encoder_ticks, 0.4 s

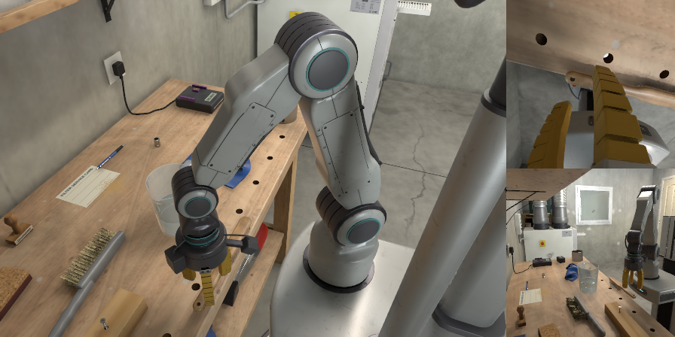R joints -37 13 133 35 6, 286 171 955, 0 0 -100, 52 -86 0, 57. Torso joints 479. Camera 46 533 1601, 28 -71 -64, -93 -36 -1
1627,2191,3564,2441,2115,57,479

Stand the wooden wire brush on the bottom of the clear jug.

1629,2231,3579,2386,2114,56,479
